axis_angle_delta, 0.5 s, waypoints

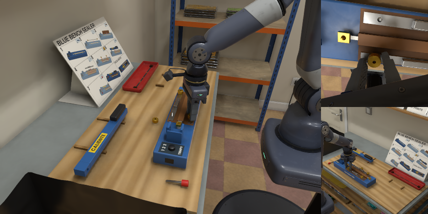R 438 78 948, 0 0 -100, 41 -91 0, 28. Base. Camera 381 759 1408, 20 -82 -54, -97 -25 2

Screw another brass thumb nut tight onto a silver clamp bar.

position: 0.0 0.0 0.4; rotation: 0.00 0.00 1.00 25.0; gripper: 3.1
base: 0.0 0.0 0.0
